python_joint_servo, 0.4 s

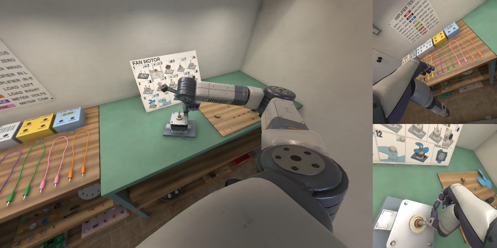R joints 65 64 -66 118 49 -101 104, 510 -341 81, -1 11 -99, 55 -83 -9, 0, tips 17 35 106, 19 55 108, 6 45 63, -10 41 57, -22 41 51. L joints 92 96 -53 126 94 -89 31, 381 401 304, 0 0 -100, -100 0 0, 96, tips 15 12 123, 21 -106 124, 4 -106 125, -13 -107 122, -28 -104 102. Torso joints 618. Base. Camera 115 -46 530, 55 -40 -73, -59 -81 0
right.servo_j([1.131, 1.109, -1.157, 2.051, 0.857, -1.769, 1.811])
right.gripper.move(0.000)
right.move_thumb(0.017, 0.035, 0.106)
right.move_index(0.019, 0.055, 0.108)
right.move_middle(0.006, 0.045, 0.063)
right.move_ring(-0.010, 0.041, 0.057)
right.move_little(-0.022, 0.041, 0.051)
left.servo_j([1.603, 1.680, -0.926, 2.207, 1.641, -1.562, 0.549])
left.gripper.move(0.096)
left.move_thumb(0.015, 0.012, 0.123)
left.move_index(0.021, -0.106, 0.124)
left.move_middle(0.004, -0.106, 0.125)
left.move_ring(-0.013, -0.107, 0.122)
left.move_little(-0.028, -0.104, 0.102)
torso.move(0.618)
base.move(0.000, 0.000, 0.000)

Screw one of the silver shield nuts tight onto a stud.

right.servo_j([1.147, 1.090, -1.180, 2.033, 0.860, -1.798, 1.843])
right.move_thumb(0.019, 0.044, 0.101)
right.move_index(0.021, 0.048, 0.104)
right.move_middle(0.007, 0.045, 0.064)
right.move_ring(-0.010, 0.044, 0.055)
right.move_little(-0.022, 0.042, 0.051)
left.servo_j([1.602, 1.678, -0.928, 2.207, 1.639, -1.560, 0.549])
